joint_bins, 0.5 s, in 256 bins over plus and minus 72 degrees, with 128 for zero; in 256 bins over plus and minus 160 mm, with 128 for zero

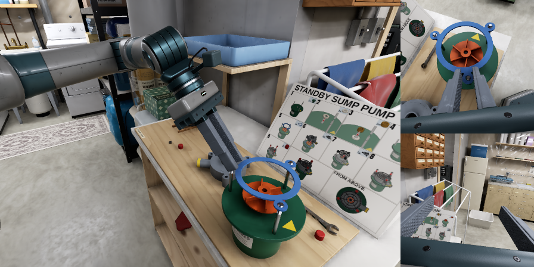R joints 46 75 8 141 -116 72 47, 520 -382 536, 98 19 -7, 18 -98 -3, 128. L joints 89 33 -79 126 -106 69 38, 539 -21 218, 30 -50 -81, -85 -52 1, 21. Torso joints 659. Base. Camera 298 -293 491, 44 74 -50, 86 -52 -1

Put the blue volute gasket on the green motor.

128 128 128 128 128 128 128 255 128 128 128 128 128 128 128 0 128 128 128 128
